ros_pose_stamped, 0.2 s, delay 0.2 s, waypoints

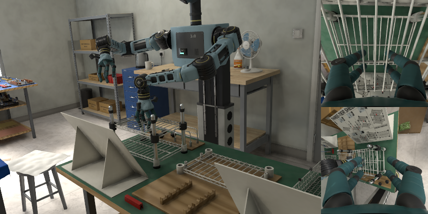R 507 -258 376, 34 47 -82, -1 -87 -50, 53, tips 19 -35 131, 19 35 131, -19 35 131, -19 -35 131. L 479 -2 151, 0 2 -100, -3 100 2, 40, tips 18 30 130, 19 -26 130, -19 -26 130, -19 30 130. Base. Camera 1423 1076 627, -67 -69 -26, -70 71 -7
right_pose: {position: {x: 0.5066, y: -0.2583, z: 0.3758}, orientation: {x: -0.952, y: 0.048, z: -0.164, w: 0.253}}
right_gripper: {position: 0.0534}
right_thumb: {thumb_x: 0.0185, thumb_y: -0.0347, thumb_z: 0.1314}
right_index: {index_x: 0.0186, index_y: 0.0349, index_z: 0.1309}
right_middle: {middle_x: -0.0186, middle_y: 0.0346, middle_z: 0.1308}
right_ring: {ring_x: -0.0186, ring_y: -0.0346, ring_z: 0.1310}
left_pose: {position: {x: 0.4794, y: -0.0021, z: 0.1508}, orientation: {x: -0.016, y: 1.000, z: 0.009, w: 0.001}}
left_gripper: {position: 0.0399}
left_thumb: {thumb_x: 0.0183, thumb_y: 0.0305, thumb_z: 0.1300}
left_index: {index_x: 0.0186, index_y: -0.0256, index_z: 0.1302}
left_middle: {middle_x: -0.0186, middle_y: -0.0257, middle_z: 0.1302}
left_ring: {ring_x: -0.0186, ring_y: 0.0302, ring_z: 0.1305}
base: {forward: 0.0000, left: 0.0000, turn_left: 0.000}

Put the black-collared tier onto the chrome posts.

right_pose: {position: {x: 0.5064, y: -0.2586, z: 0.3759}, orientation: {x: -0.952, y: 0.048, z: -0.165, w: 0.253}}
right_thumb: {thumb_x: 0.0185, thumb_y: -0.0349, thumb_z: 0.1314}
right_index: {index_x: 0.0186, index_y: 0.0352, index_z: 0.1309}
right_ring: {ring_x: -0.0186, ring_y: -0.0347, ring_z: 0.1310}
left_pose: {position: {x: 0.4792, y: -0.0023, z: 0.1702}, orientation: {x: -0.016, y: 1.000, z: 0.009, w: 0.001}}
left_gripper: {position: 0.0599}
left_thumb: {thumb_x: 0.0183, thumb_y: 0.0367, thumb_z: 0.1312}
left_index: {index_x: 0.0186, index_y: -0.0370, index_z: 0.1313}
left_middle: {middle_x: -0.0186, middle_y: -0.0366, middle_z: 0.1313}
left_ring: {ring_x: -0.0186, ring_y: 0.0375, ring_z: 0.1310}
base: {forward: 0.0000, left: -0.0001, turn_left: 0.000}
